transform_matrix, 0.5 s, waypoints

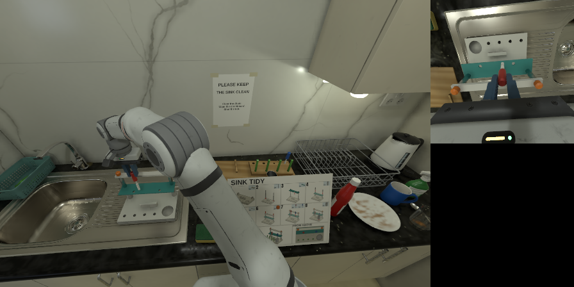R 505 448 1121, 1 0 -100, 1 100 0, 16. Base. Camera 10 143 1634, 79 -6 -61, -8 -100 0
matrix: -1.000 0.009 0.012 0.505 0.009 1.000 0.002 0.448 -0.012 0.002 -1.000 1.121; gripper: 0.016
base: 0.000 0.000 0.000

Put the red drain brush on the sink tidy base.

matrix: -1.000 0.009 0.012 0.517 0.009 1.000 0.004 0.486 -0.012 0.004 -1.000 1.117; gripper: 0.000
